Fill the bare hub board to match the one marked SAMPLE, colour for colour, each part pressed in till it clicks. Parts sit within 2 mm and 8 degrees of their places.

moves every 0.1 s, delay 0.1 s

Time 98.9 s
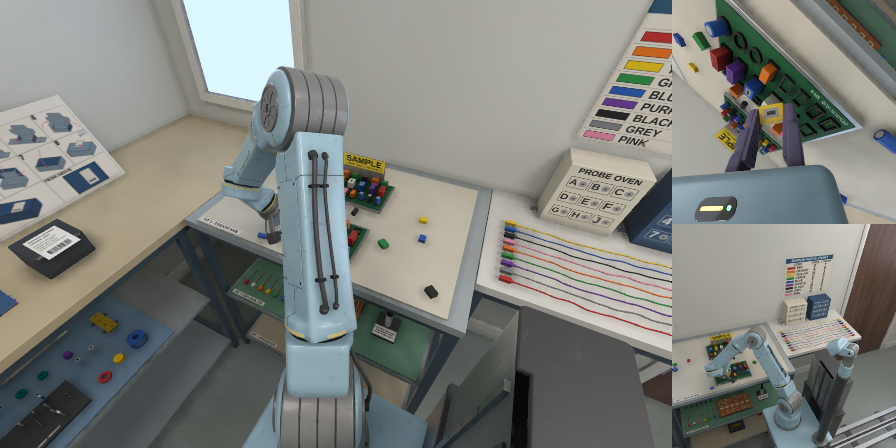C543 R476641396557582509423557470024e488542349 E437543

R502498513471485492500e491520521
R502498513470485493500e488521521
R503498512470486495500
R503499512469487497500
R503500513470488498500
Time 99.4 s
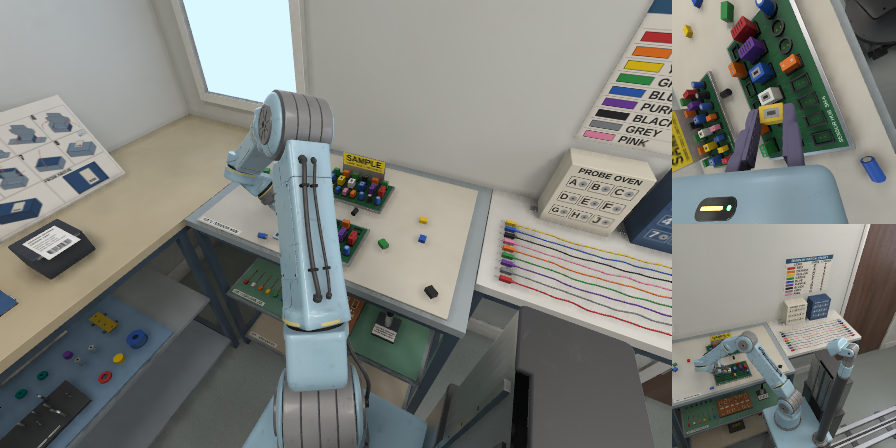C543 R477639402567572482443535425024e484552360 E437543

R502500512472489499500
R502502508477492500500
R501506506484495501500
R501510503492497501500
R500511501
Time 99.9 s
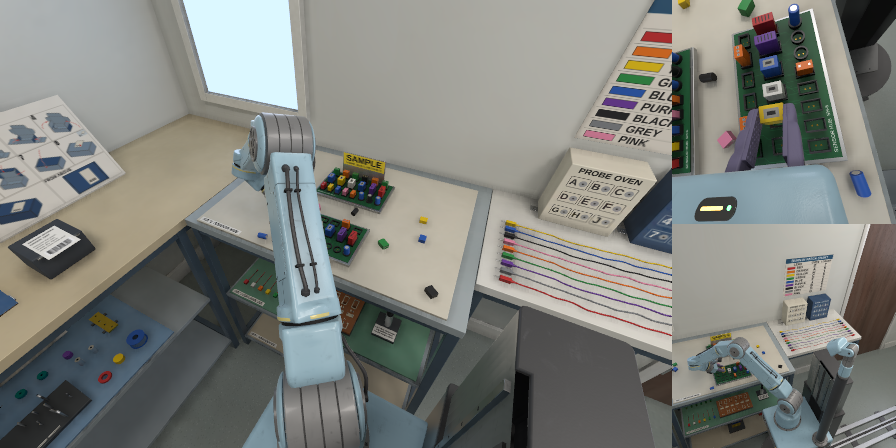C543 R478641407571560465455500411024e476564367 E437543

hold
R500502500
hold
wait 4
R500503501500500499500
R500505502499500498500
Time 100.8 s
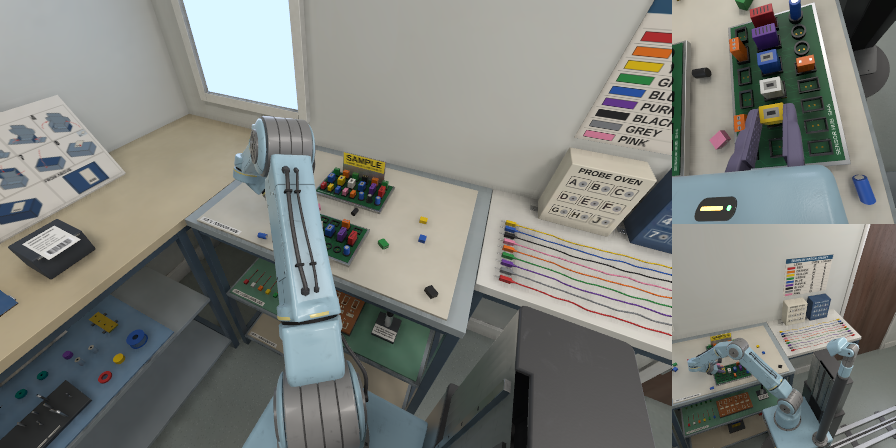C543 R478643407572560465456500410024e476566369 E437543

R500506501499500498500
R500506500e502506504
R500507500
R500507500
R500508500
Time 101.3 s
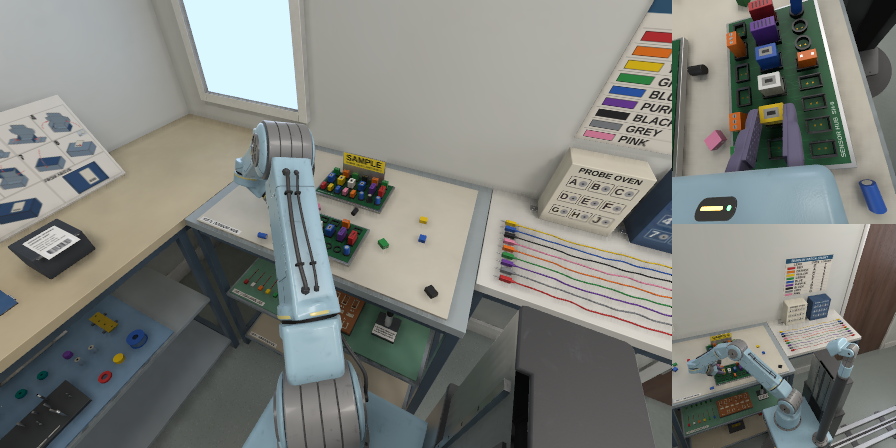C543 R478646408573558464456500410024e475568370 E437543

R500510500
R500511500
hold
hold
R500505500
R500501499499500502510
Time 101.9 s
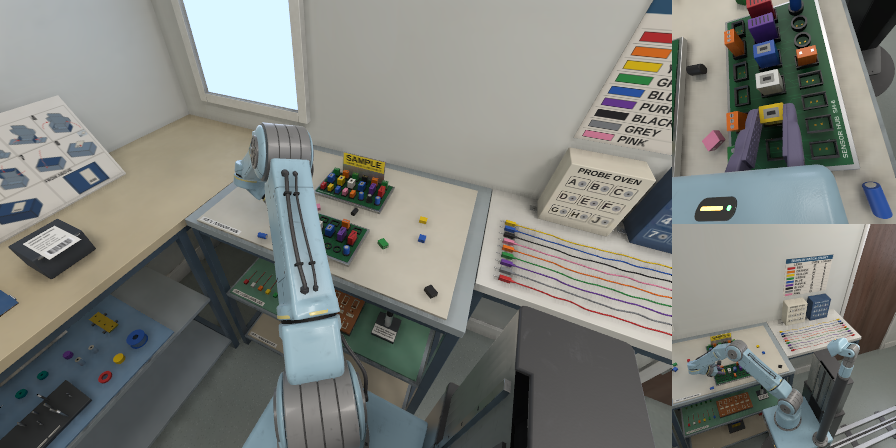C543 R477647408574558465456501410024e474569371 E437543

R500501499499500501506
R500500500
hold
hold
hold
R499497499
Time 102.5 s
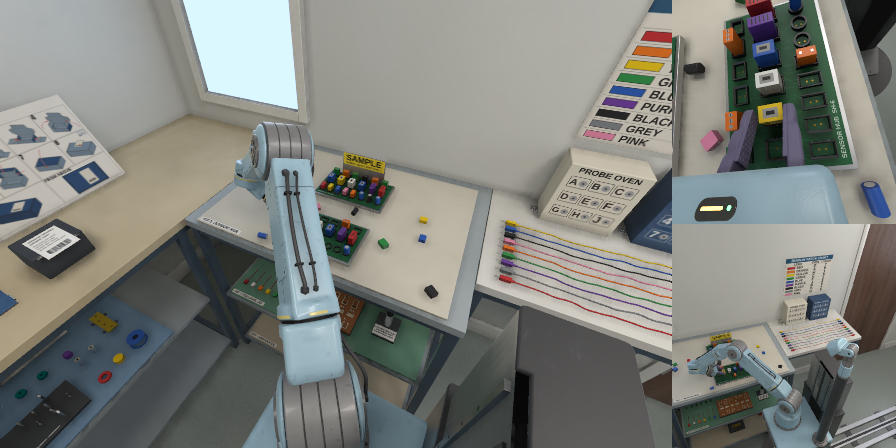C543 R478647408573558464456500410031e475569371 E437543

R499492498
R499479498
R501470499501500500500
R507475498506500503500
R513489497511501506500
